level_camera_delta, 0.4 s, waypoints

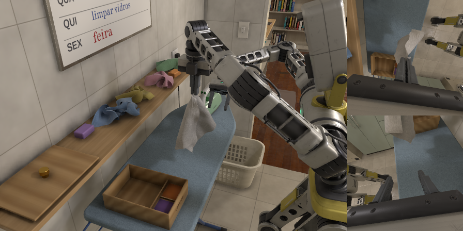R 181 596 1108, -29 65 -71, -92 0 38, 61. L 66 426 908, -1 100 1, 91 1 -42, 2. Base. Camera 1653, -1 50 87, 100 2 0

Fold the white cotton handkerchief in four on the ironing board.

R500500500500500500500 L500501500500500500502
